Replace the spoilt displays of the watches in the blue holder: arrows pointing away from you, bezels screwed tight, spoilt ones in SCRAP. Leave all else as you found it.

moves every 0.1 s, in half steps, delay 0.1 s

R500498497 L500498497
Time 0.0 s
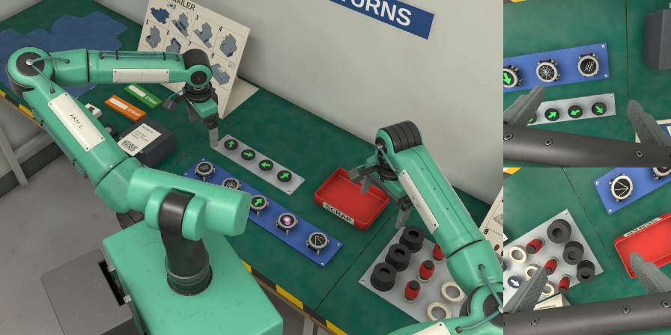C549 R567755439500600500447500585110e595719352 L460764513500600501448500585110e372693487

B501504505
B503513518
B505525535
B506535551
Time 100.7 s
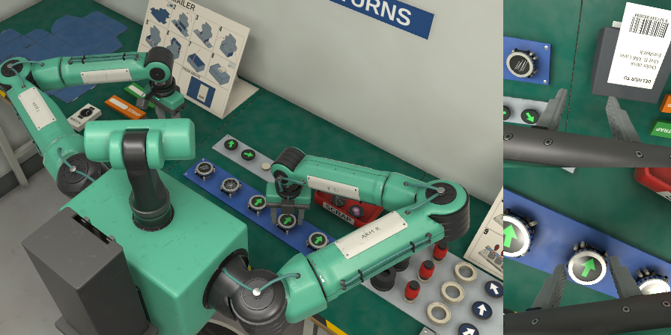C549 R515801464500600500599500513057e587722410 L434777534500600500424500565053e341731529

R500498497501380501500
R500498497500380500500e503506500
R500498497500380500500
R500498497500380500500e500502500
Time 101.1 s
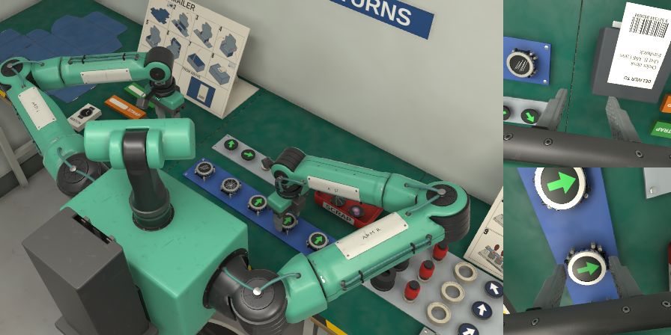C549 R515801464500600500554500584057e588723410 L434777534500600500424500565053e341731529

R500500497500380500500
R500498497500380500500e499500501
R501498499501380501500
R501498499501394501500
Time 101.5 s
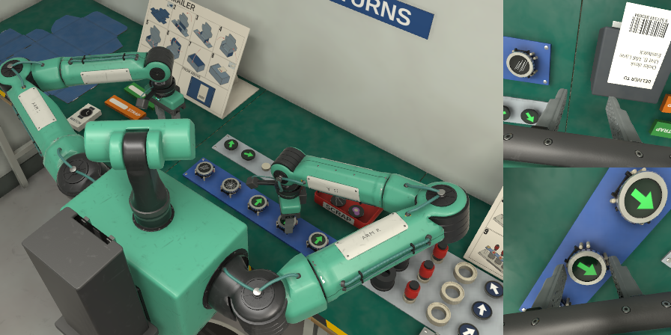C549 R515801464500600500470500595057e588723410 L434777534500600500424500565053e341731529

R500500497500418500500
R500500497500450500460
R499500499500478500460
R500498497500494500460
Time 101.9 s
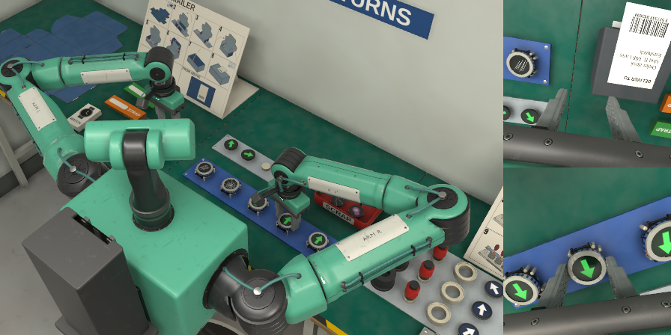C549 R515801464500600500434500575049e588724410 L434777534500600500424500565053e341731529

R500498497500500500490
R500498497500516500490e499494501
R500498497500542500490
R500498497500572500500
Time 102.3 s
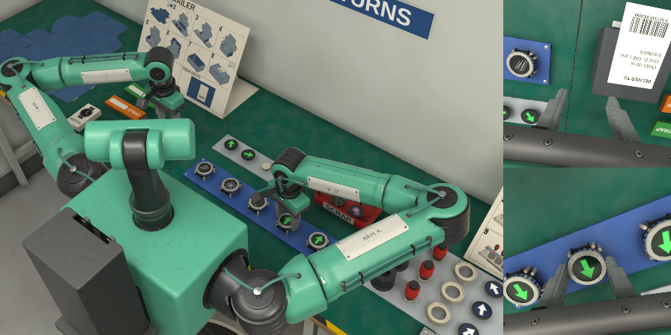C549 R515801464500600500444500583049e588723410 L434777534500600500424500565053e341731529

R500500497500596500500e500498500
R500500497500608500500
R501498499501610499500
R501498499501612499500e499496501
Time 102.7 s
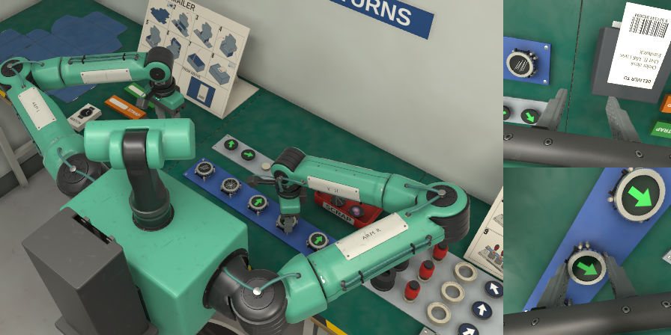C549 R515801464500600500515500599049e588723410 L434777534500600500424500565053e341731529

R500498497500612500500
R500498497500612500500e500496500
R500500497500612500500
R499500499501612499500e499494501
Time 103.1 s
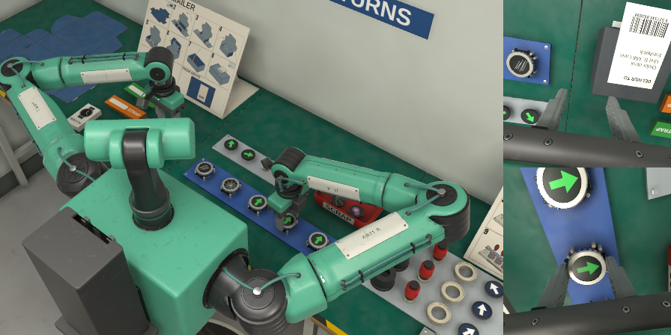C549 R515801464500600499582500557049e588722410 L434777534500600500424500565053e341731529

R499498499501612499500
R500498497500612500500e497492500
R501498499501612501500
R501498499500612500500
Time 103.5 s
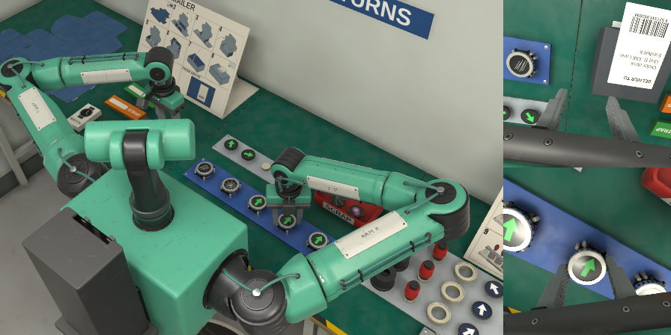C549 R515801464500600500598500479049e587721410 L434777534500600500424500565053e341731529

R500498497500612500500
R500500497500612500500e497492503
R500500497500612500500
R500498497500606500500
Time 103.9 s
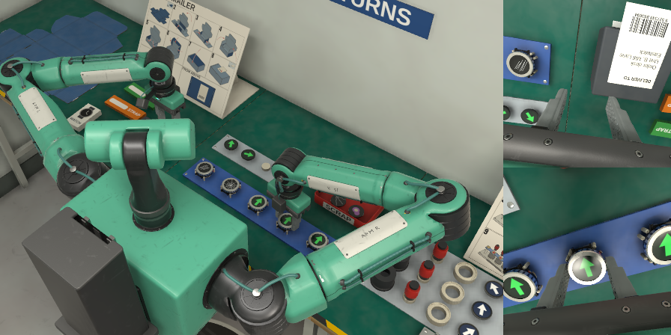C549 R515801464500600500552500415049e587720410 L434777534500600500424500565053e341731529

R500498497500596500500
R501498499500582500500e499496501
R500498497499570499500
R500498497499556499500
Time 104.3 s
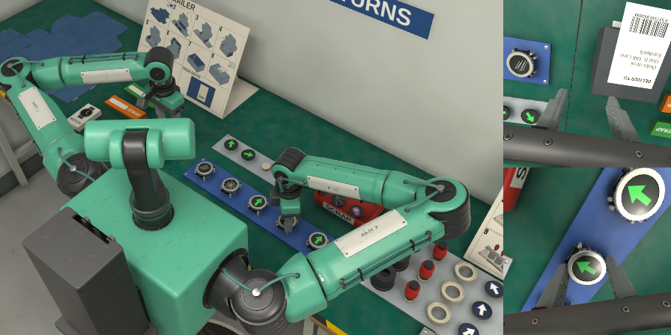C549 R515801464500600500493500400049e587719410 L434777534500600500424500565053e341731529

R500500497500540500500
R501500499500526500500
R501500499500514500500
hold
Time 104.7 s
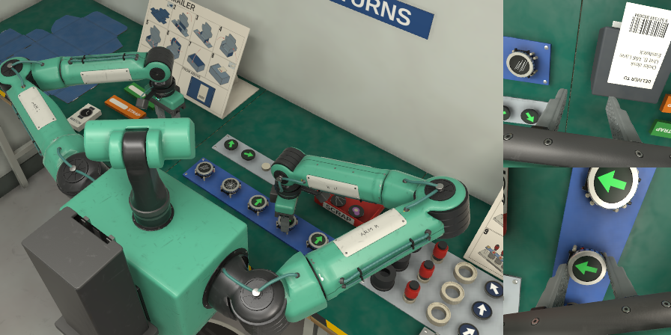C549 R515801464500600500474500404049e587719410 L434777534500600500424500565053e341731529

hold
R500498497501502501512
hold
hold
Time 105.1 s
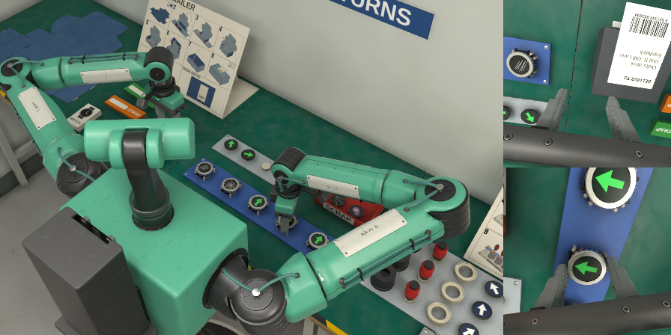C549 R515801464499600500473500404061e587719410 L434777534500600500424500565053e341731529

R500500497501500499500
R500498497
R500488497
R497478500
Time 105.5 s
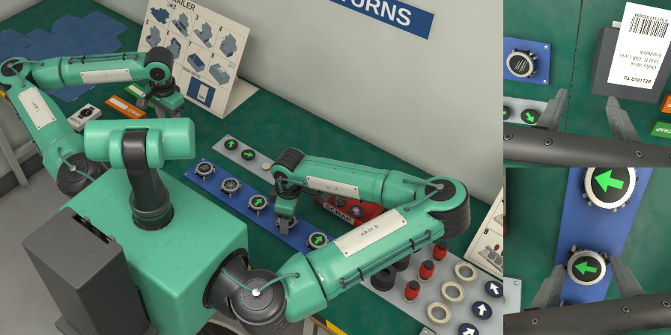C549 R515800464500600500473500404061e587719410 L434777534500600500424500565053e341731529

R488474510e486480514
R469474523500498500500
R440478548500496500500
R415486569500494500500
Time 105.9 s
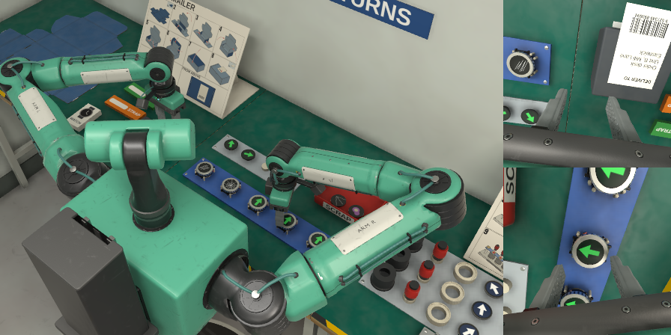C549 R509795470500600500474500403061e582715418 L434777534500600500424500565053e341731529

R402494580500494500500
R400496582500494500500
R402498580501494501500e412506596
R406498576501496501500
